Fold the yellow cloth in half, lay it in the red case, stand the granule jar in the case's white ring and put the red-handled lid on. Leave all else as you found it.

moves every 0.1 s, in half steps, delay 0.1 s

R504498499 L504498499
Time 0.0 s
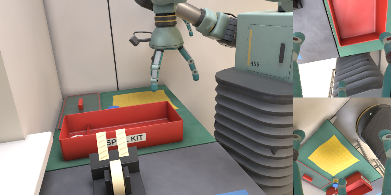C521 R535540556500600500549500413142t500418647i571541647m429541647e508493493 L517554427500600500451500587142t500582647i571459647m429459647e569490380

R502492499 L504492499
R502478499e499486496 L504478499e497484503
R502460499e499466496 L502460499e497466503
R504446499e499454496 L502446499e497452503
R506446498e499454496 L504446499e497454503
R504452499e497460497 L504454499e496458501
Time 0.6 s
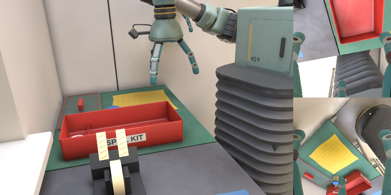C521 R534534556500600500549500413142t500418647i571541647m429541647e509487493 L517548427500600500451500587142t500582647i571459647m429459647e570484380

R502466499e495472497 L504468499e496468499
hold
hold
L502498499
hold
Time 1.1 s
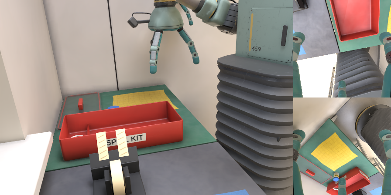C521 R534528556500600500549500413142t500418647i571541647m429541647e508480493 L517542427500600500451500587142t500582647i571459647m429459647e569477380

hold
hold
R502498499
R498504499499500502500
R489512497497498503500e503498489
R479522493497498505500e508494483
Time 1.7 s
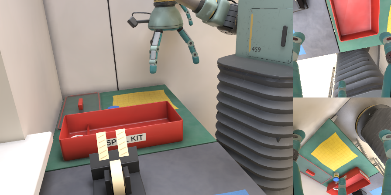C521 R534528556500600500549500413142t500418647i571541647m429541647e508480493 L517541427500600500451500587142t500582647i571459647m429459647e569477380

R470530490495498505500e510490478
R463538486494498508500e510490476
R452546478493498510500e511490474
R442552471493500512500e514488469
R437558460491502513500e517486466
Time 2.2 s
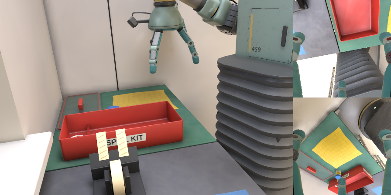C521 R525537553495600495551498414142t500418647i571541647m429541647e511477489 L517541427500600500451500587142t500582647i571459647m429459647e569477380

R431558447489504513500e523482462
R427558435489506513500e524482462
R427556425489508513500e526482459
R430554414487510514500e528482459
R435552404487512514500e530484460
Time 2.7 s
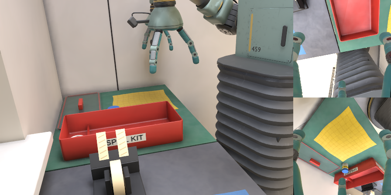C521 R508551540484598487548496412142t500418647i571541647m429541647e516473481 L517541427500600500451500587142t500582647i571459647m429459647e569477380

R442546400487514512500e532484460
R450538398486516510500e531484462
R461532399486518508500e529486465
R470528402487518506500e529488465
R479524410488516503500e527490469
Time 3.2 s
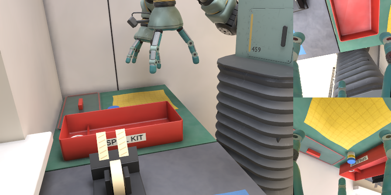C521 R493563516474594479538490408142t500418647i571541647m429541647e524468472 L517541427500600500451500587142t500582647i571459647m429459647e569477380

R486518421490514503500e524492474
R493512433492512502500e521494477
R498510449494510500500e515496481
R500506463494508500500e511500487
R502502479e504502493
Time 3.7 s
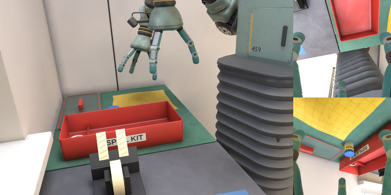C521 R489568498470592475527483405142t500418647i571541647m429541647e529466466 L517541427500600500451500587142t500582647i571459647m429459647e569477380

Re503502495
hold
hold
hold
hold
hold
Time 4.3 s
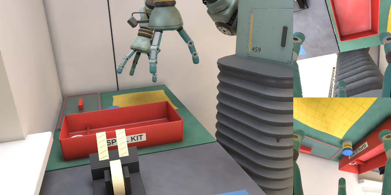C521 R489568495469592474525481405142t500418647i571541647m429541647e530465466 L517541427500600500451500587142t500582647i571459647m429459647e569477380

R504496499
R504494501
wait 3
B500499499
B502490494
B504476485
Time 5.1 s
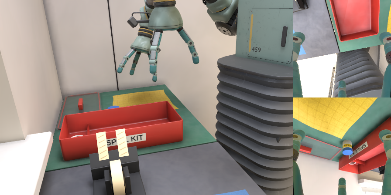C521 R489568495469592474525481405142t500418647i571541647m429541647e531465466 L517541427500600500451500587142t500582647i571459647m429459647e569477380

B505463477
B506455473
B506454472
B506461476
R510492491 B504474484
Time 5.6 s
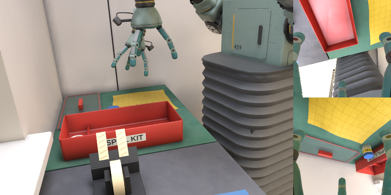C521 R480569523468592476517481403142t500418647i571541647m429541647e519465490 L502542452501600500458501591142t500582647i571459647m429459647e551477401

hold
hold
hold
hold
hold
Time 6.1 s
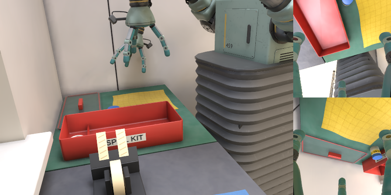C521 R479567529466592478515482403142t500418647i571541647m429541647e517465496 L499541458500600501460499592142t500582647i571459647m429459647e546477406

hold
hold
hold
hold
hold
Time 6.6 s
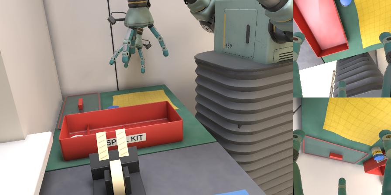C521 R478568532467592477515481403142t500418647i571541647m429541647e516465498 L498542461500600500461501592142t500582647i571459647m429459647e545477408

hold
R502498501500502500500t500501500i499500500m501500500 L501500504500498500500t500499500i499501500m501501500
R505500503499508496500t500509500i492496500m508496500 L503508512502484499500t500491500i492505500m508505500
R509502502500516492500t500512500i490494500m510494500 L504516520502470499500t500488500i490506500m510506500
R513502501499520488500t500511500i491494500m509494500 L503522526504460499500t500489500i490505500m510506500
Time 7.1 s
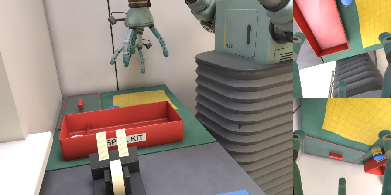C521 R478568531467592478513481403142t500421647i569540647m431540647e516465497 L498542461500600500457500590142t500580647i569461647m431460647e545478408

R513502501499522488500t500508499i491495499m509495499 L503524526504458499500t500492500i491505500m509505500
R513504501497522488500t500506500i491495500m509495500 L503524526504456499500t500494500i490505500m510505500
R511504501499522488500t500505500i491495500m509495500 L504524528503458497500t500495500i490506500m510505500
R511502503499522488500t500506500i490494500m510494500 L502524530503458497500t500495500i491506500m510505500
R511502503499522490500t500507500i492495500m508495500 L502524529504458499500t500493500i496502500m504502500
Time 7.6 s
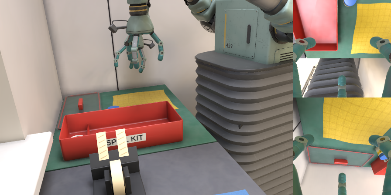C521 R481570532473594482493479402110t500435647i553531647m447531647e516468493 L498548467501600503429499571109t500565647i553469647m447469647e542482411

R513504502499522490500t500508500i496498500m504498500 L504524528504458499500t500492500i496502500m504502500
R513504501499520488500t500508500i497498500m503498500 L504524528504458499500t500492500i496502500m503502500
R511502501497520488500t500499500i496498500m504498500e496510493 L504524528504458499500t500501500
R511504501497522488500t500506500i485491498m515491498e495510495 L503524526502458499500t500493500i486508499m514509499
R511504503499522490500t500502500i499500500m501500500 L503524526502458499500t500498500i499501500m501501500
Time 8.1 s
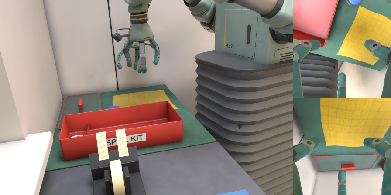C521 R483571532479597485474479406090t500445647i545526647m455526647e516471490 L498555474501600506409499542092t500556647i546473647m454473647e538487414

R511504503499520490500t500504500i498499500m501499500 L504524528503458497500t500496500
R511504501499520490500i507504501m493504501 L504526528503456497500i506497500
R509504502499520488500 L502524529504456499500
R509504502499520488500i504502500 L504524528504458499500
R509504502497520490500 L504524528504458499500
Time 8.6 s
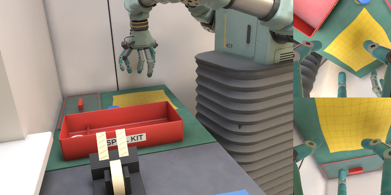C521 R485573533485598487456481412085t500448647i543525647m457525647e515473488 L498561481501600509400500507087t500553647i544474647m456474647e536491418

R511504501497520490500 L503524526504458499500
R509504502499520490500 L504524528504458499500
R509506502499518490500 L504524528504458499500
R508506500499518490500 L501524527504458499500
R508506500497520490500 L503526524503458497500
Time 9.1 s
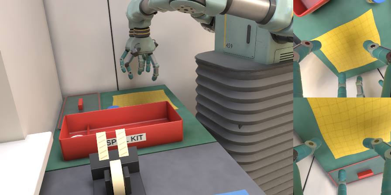C521 R487575534492599487441485421088t500448647i545526647m456526647e513477487 L498568489498599511404501472088t500553647i545474647m455474647e534496421

R509506502497520490500 L503528524503458497500
R509506502499520490500e488514503 L502528522504458499500
R509508502499520490500 L504532520502460499500
R513522502500514492500 L506542519502470499500
R518542503498508494500 L503554518502480499500
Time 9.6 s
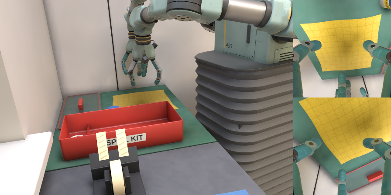C521 R488577534498599486428489432088t500448647i545526647m456526647e511480487 L498575494496599513419504441088t500553647i545474647m455474647e532501425

R516562504499504498500 L502568514
R511574503 L502576508
R507576502e468564505 L503578503
R506570498 L504570499
R504544499 L504544499
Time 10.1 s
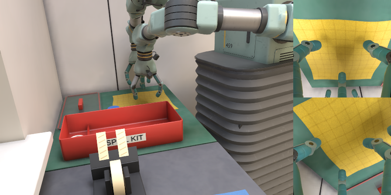C521 R491592535500599486424491435088t500448647i545526647m456526647e504492488 L498592497495599513425505434088t500553647i545474647m455474647e529513429

L504518499
hold
hold
hold
hold
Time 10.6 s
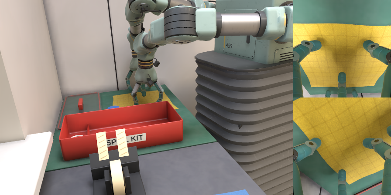C521 R491598535500599486425491435088t500448647i545526647m456526647e502496489 L498598497495599513425505435088t500553647i545474647m455474647e529517429

hold
L504494499
hold
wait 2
R501506498 L503506497
R501514496 L503516495
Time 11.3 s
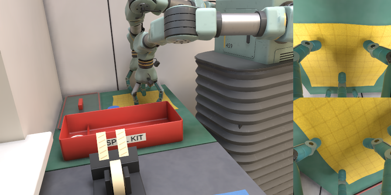C521 R491598535500599486425491435088t500448647i545526647m456526647e502496489 L498597497495599513425505435088t500553647i545474647m455474647e529517429

R503520495 L503522495
R503520495 L501522496
R503512497
L504504499
hold
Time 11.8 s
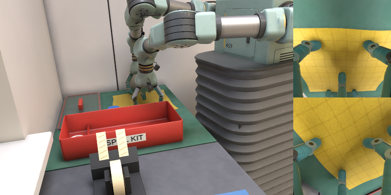C521 R491602534500599486425491435088t500448647i545526647m456526647e501501488 L498602497495599513425505435088t500553647i545474647m455474647e529520429

hold
hold
R502500499 L502500499
R502502499
L504500499
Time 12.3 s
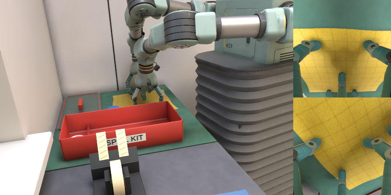C521 R491602534500599486425491435088t500448647i545526647m456526647e501501488 L498602497495599513425505435088t500553647i545474647m455474647e529520429

hold
hold
L502498499
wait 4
R502500499
hold
L504500499
hold
hold
hold
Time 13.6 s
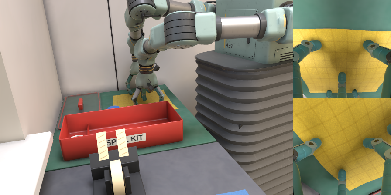C521 R491603534500599486424491435087t500448647i545526647m456526647e501501488 L499603497495599513425505435088t500553647i545474646m455474647e529520429

R500500500t500505500i496498500m504498500 L499498498t500496500i495502501m504502500
R498500501 L496500495
R494500502i496498500 L496500495t500496500i496503500m504502500
R492500502t500505500i496497500m504497500 L494500493t500495500i496503500m504503500
R492500502t500505500i496497500m504497500 L494500493t500495500m504503500
R492502502t500505500i496497500m504497500 L494500493t500495500i496504500m504503500
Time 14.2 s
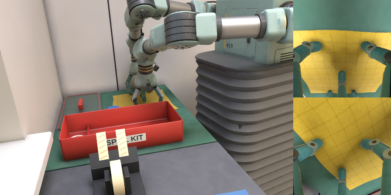C521 R490603535501599486424492435078t500451647i540523647m460523647e501502488 L498603496496599513425505435079t500547647i543473647m460477647e529520429

R492502500t500505500i495498500m505497500 L494500493t500495500m505502500
R492502500t500505500i495498500m505497500 L494500493t500494500m505502500
R492502500t500505500i495498500m505497500 L493500491t500494500i497505500m505502500
R492502502t500505500i495497500m505497500 L493500491t500494500i497505500m505503500
R492502502t500505500i495497500m505497500 L493500491t500494499i497505500m505503499
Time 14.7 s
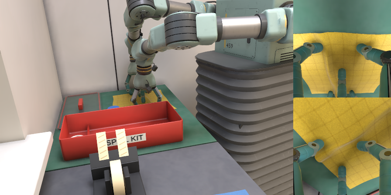C521 R488603535501599487424492435067t500453647i534520647m466520647e500502489 L497603495496599513425505434067t500538647i539474647m466480647e529521428

R492502502t500505500i495497500m505497500 L494500493t500494499i497505500m505503499
R490502501t500505500i495497500m505497500 L494500493t500494500i497505500m505503500
R490502501t500505500i495497500m505497500 L494500493t500495500i497505500
R490502501t500505500i495497500m505497500 L494500493t500495500i497505500m504502500
R490502503t500505500i495497500m505497500 L496500493t500495500i497504501m504503500
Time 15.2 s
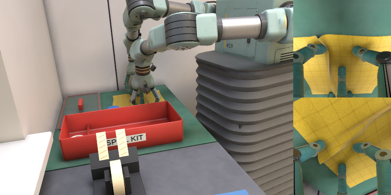C521 R487603536501599487424492435055t500456647i527516647m473515647e500502489 L495603494495599513425505435052t500530647i534478646m473484647e529521428

R490502503t500505500i495497500m505497500 L496500493t500495500m504503500
R490502503t500501500i495497500m505497500 L495500491t500495500i498505500m504503500
R490502501i495497500m506497500 L493500491t500495500i497506500m504502500
R490502501t500499500i495497500m506497500 L493500491t500495500i497506500m504502500
R490502503499498502500i495497500m506497500 L494500493t500495500i498506500m504502500
